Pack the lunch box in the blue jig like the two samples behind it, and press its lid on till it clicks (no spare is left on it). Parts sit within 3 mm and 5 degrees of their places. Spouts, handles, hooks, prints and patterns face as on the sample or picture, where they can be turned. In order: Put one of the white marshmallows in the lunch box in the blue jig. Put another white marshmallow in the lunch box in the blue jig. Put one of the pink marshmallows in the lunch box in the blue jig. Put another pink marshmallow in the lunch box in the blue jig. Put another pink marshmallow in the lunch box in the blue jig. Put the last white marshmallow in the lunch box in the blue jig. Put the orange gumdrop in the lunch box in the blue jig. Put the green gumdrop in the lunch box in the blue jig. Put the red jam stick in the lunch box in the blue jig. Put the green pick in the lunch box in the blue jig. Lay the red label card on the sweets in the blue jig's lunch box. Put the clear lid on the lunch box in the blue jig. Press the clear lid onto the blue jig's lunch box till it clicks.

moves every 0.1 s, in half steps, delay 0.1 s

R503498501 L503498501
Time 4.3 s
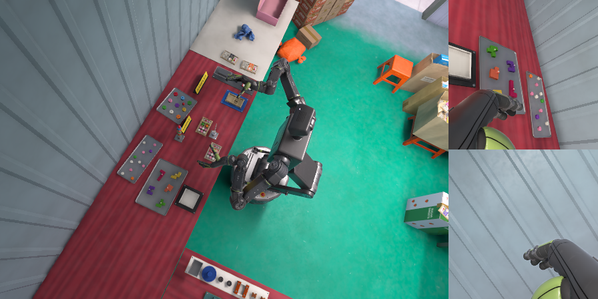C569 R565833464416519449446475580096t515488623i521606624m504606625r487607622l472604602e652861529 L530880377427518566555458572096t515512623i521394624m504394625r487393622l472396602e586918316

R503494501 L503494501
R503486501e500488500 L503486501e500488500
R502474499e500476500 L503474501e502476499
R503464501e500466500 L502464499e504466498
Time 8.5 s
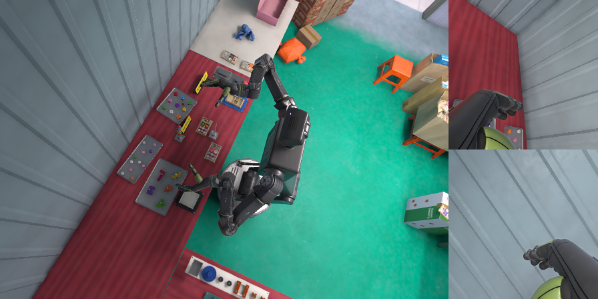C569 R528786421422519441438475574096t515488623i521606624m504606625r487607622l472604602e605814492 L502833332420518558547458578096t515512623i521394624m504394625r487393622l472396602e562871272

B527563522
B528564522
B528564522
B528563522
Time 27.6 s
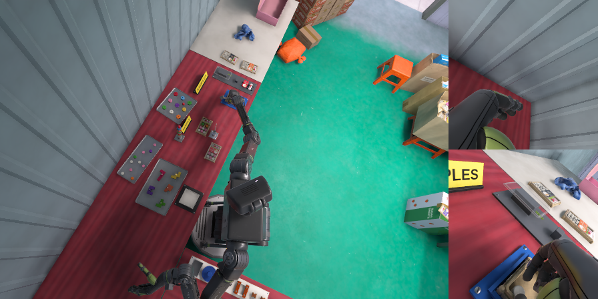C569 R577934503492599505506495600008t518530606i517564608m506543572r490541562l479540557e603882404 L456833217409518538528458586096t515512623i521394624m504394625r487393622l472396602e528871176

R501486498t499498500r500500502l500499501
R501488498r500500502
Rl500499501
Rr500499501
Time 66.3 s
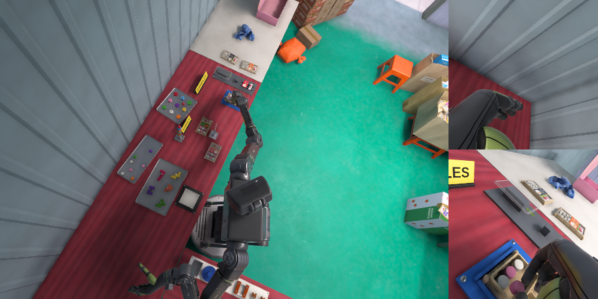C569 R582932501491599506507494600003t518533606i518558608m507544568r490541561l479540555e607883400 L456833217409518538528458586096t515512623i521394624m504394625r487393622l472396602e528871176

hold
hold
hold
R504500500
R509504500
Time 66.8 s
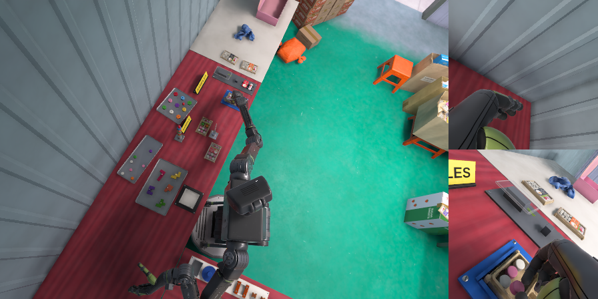C569 R582932501491599506507494600003t518533606i518558608m507544568r490541561l479540555e607883400 L456833217409518538528458586096t515512623i521394624m504394625r487393622l472396602e528871176

R507506499
R504508497
R499506497
R499504497t500501500
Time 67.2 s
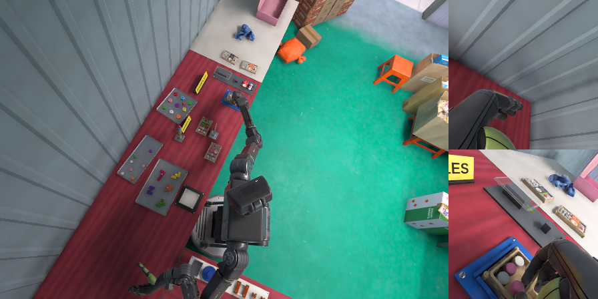C569 R583934501491599506507494600003t518533606i518558608m507544568r490541561l479540555e607884400 L456833217409518538528458586096t515512623i521394624m504394625r487393622l472396602e528871176

Ri500499500
Rt500499500i500501500
Rt500496500i500503500
Ri500504500
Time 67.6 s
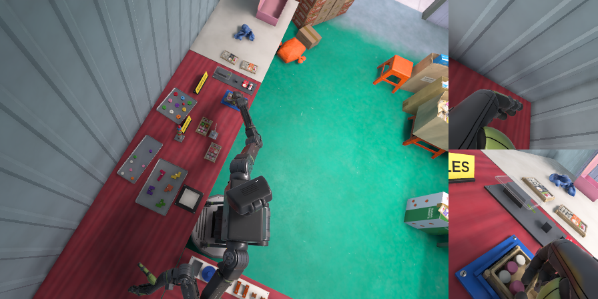C569 R583934501491599506507494600003t518533606i518558608m507544568r490541561l479540555e606884400 L456833217409518538528458586096t515512623i521394624m504394625r487393622l472396602e528871176

Rt500498500i499505500m500500502r500500502l500500502
Rm500500504r500499503
Rm500500505
R498496499t500498500i500503500r500500502l500500502
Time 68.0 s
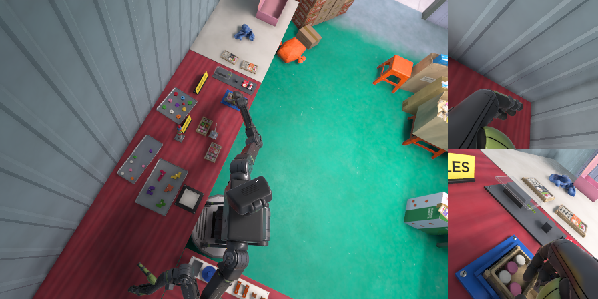C569 R583934501491599506507494600009t518529606i518564608m507543571r490540563l479540557e606884400 L456833217409518538528458586096t515512623i521394624m504394625r487393622l472396602e528871176

R498490499r500500502
R499484497
Rl500499501
R501494498m500500501
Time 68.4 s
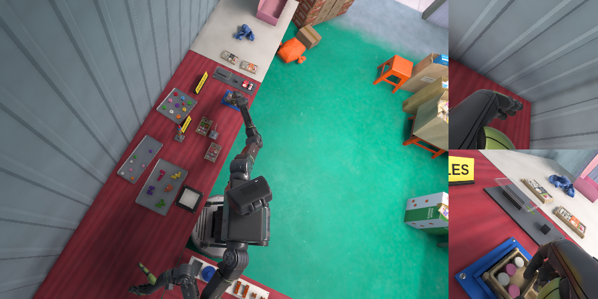C569 R583933501491599506507494600012t518528606i518566608m507544574r490540565l478540558e607884400 L456833217409518538528458586096t515512623i521394624m504394625r487393622l472396602e528871176

hold
Rl501500501
R497496496
R486484493
R469470485e507496499
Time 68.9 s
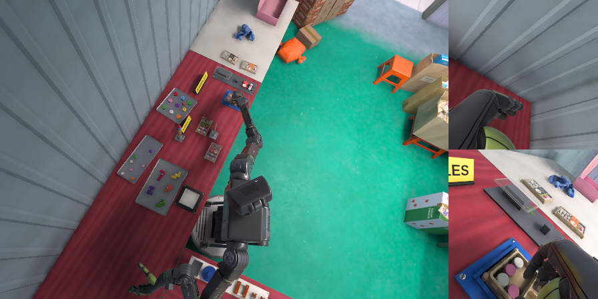C569 R583932500491599506507494600013t518527606i518566608m507543574r491540565l479539560e607884400 L456833217409518538528458586096t515512623i521394624m504394625r487393622l472396602e528871176

R441458476500500504500
R416452466499498511500
R397448460500494518500
R390446456500488522500
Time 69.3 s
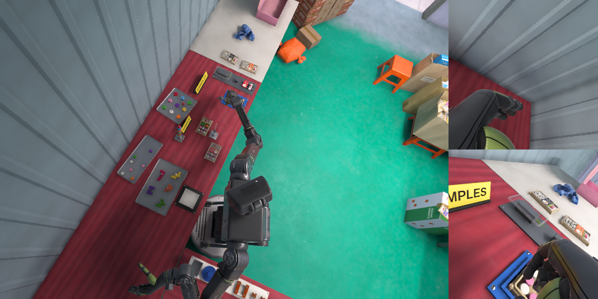C569 R568923495486599506506495600013t518527606i518566608m507543574r491540566l479539560e607884399 L456833217409518538528458586096t515512623i521394624m504394625r487393622l472396602e528871176

R387446454499482524500
R387446454499476524500
R387446454498472523500e480500510
R384444455499470521500e475494519
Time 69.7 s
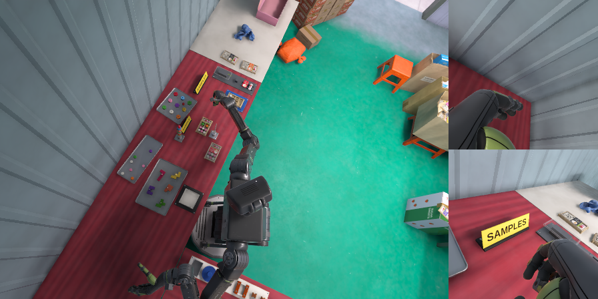C569 R546914487471596504495494600013t518527606i518566608m507543574r491540566l479539560e603888399 L456833217409518538528458586096t515512623i521394624m504394625r487393622l472396602e528871176

R384446455498468519500
R387448454496464518500
R384448451495462515500
R386452450497462512500
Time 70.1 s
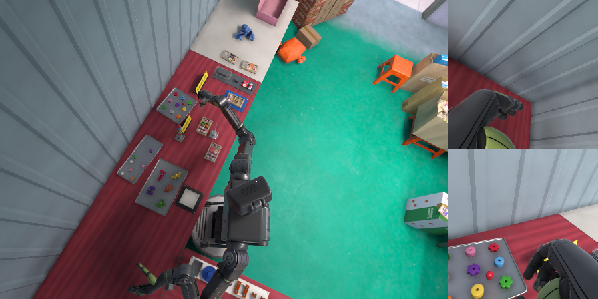C569 R517901475457590491469495595013t518527606i518566608m507543574r491540566l479539560e596886403 L455833217409518538528458586096t515512623i521394624m504394625r487393622l472396602e527871176

R389460445496462509500
R393470436497462507500
R399482423498462504500
R405492412499462502500
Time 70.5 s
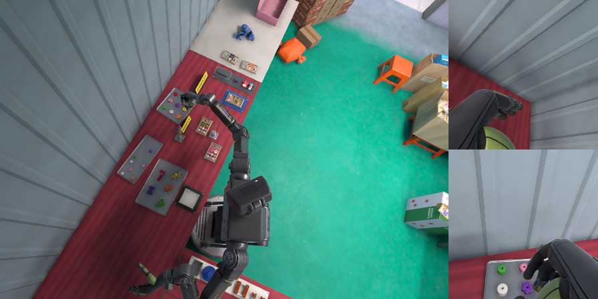C569 R496895464456587478447495584013t518527606i518566608m507543574r491540566l479539560e586881410 L455833217409518538528458586096t515512623i521394624m504394625r487393622l472396602e527871177

R409496403502462501500e460482514
R411498399503462499500e456482514
R414504397506462496500e445486509
R417512396507464495500
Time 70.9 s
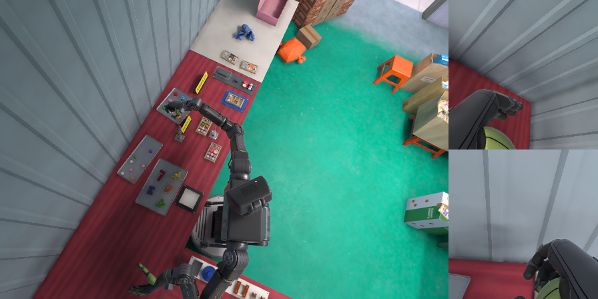C569 R475894444465587467425495566013t518527606i518566608m507543574r491540566l479539560e576877413 L455833217409518538528458586096t515512623i521394624m504394625r487393622l472396602e528871177

R422524394512466494500
R429538393514468494500
R437548390516470494500
R443554393516472494500
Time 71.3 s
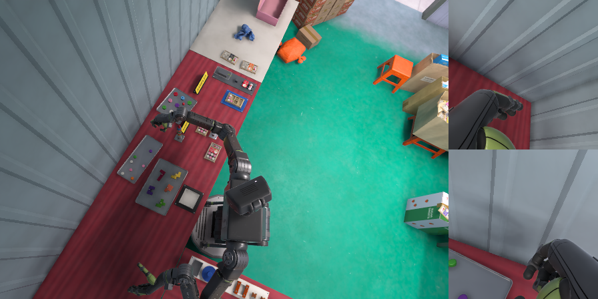C569 R457901419480592467409495541013t518527606i518566608m507543574r491540566l479539560e563877412 L455833217409518538528458586096t515512623i521394624m504394625r487393622l472396602e528871176

R449562393519474493500
R453566395522478495500
R456570397524484496500
R459572400522490495500
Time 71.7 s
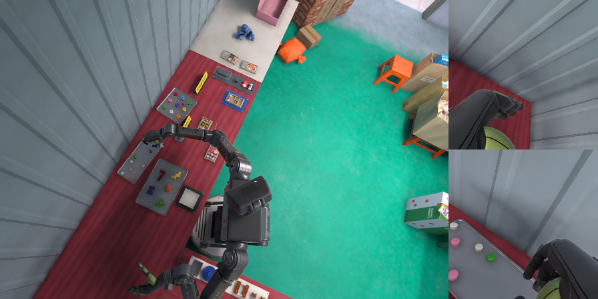C569 R446916396490597479403495523013t518527606i518566608m507543574r491540566l479539560e551883404 L455833217409518538528458586096t515512623i521394624m504394625r487393622l472396602e528871176

R464564409520496496500
R469556421517500497500
R478542440
R487526463504500502500
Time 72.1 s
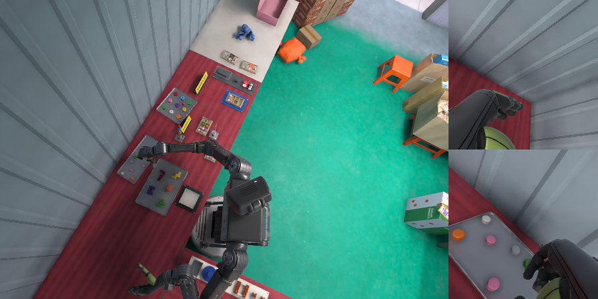C569 R438930378494599492402496519013t518527606i518566608m507543574r491540566l479539560e541890392 L455833217409518538528458586096t515512623i521394624m504394625r487393622l472396602e528871176

R495512482
hold
hold
hold
hold
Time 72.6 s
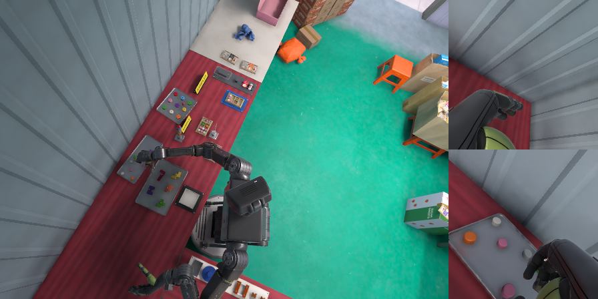C569 R437933375493600493402495519013t518527606i518566608m507543574r491540566l479539560e539892388 L455833217409518538528458586096t515512623i521394624m504394625r487393622l472396602e528871176

hold
R504498502
R505498504
hold
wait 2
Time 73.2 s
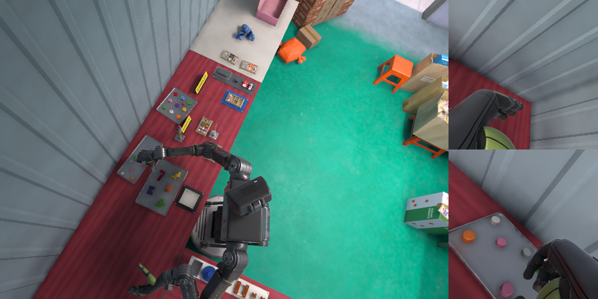C569 R437933375493600493402495519013t518527606i518566608m507543574r491540566l479539560e539892388 L455833217409518538528458586096t515512623i521394624m504394625r487393622l472396602e528871176

R497508492
R493516488
R493522488
R495522491
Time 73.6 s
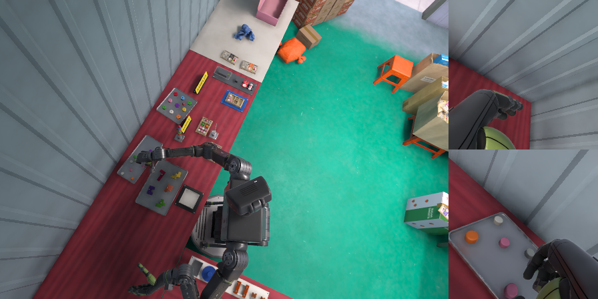C569 R436935374493599493402495519013t518527606i518566608m507543574r491540566l479539560e538893387 L455833217409518538528458586096t515512623i521394624m504394625r487393622l472396602e528871176

R498522495
R501518498t499505500i500495500
hold
R503502499t500504500i501495500
